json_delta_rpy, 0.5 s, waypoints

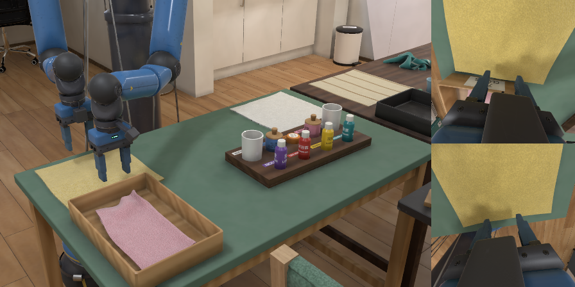R 382 -29 823, 0 0 -100, 71 -70 0, 56. L 528 118 822, 1 0 -100, -71 71 0, 56. Base. Camera 1574 512 1458, -88 -11 -46, -12 99 -1

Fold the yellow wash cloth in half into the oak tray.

{"right": {"position": {"x": -0.9, "y": -0.3, "z": -46.0}, "rotation": {"roll": -0.1, "pitch": 0.0, "yaw": 0.0}}, "left": {"position": {"x": -1.2, "y": -1.3, "z": -45.6}, "rotation": {"roll": -0.1, "pitch": -0.1, "yaw": 0.0}}}
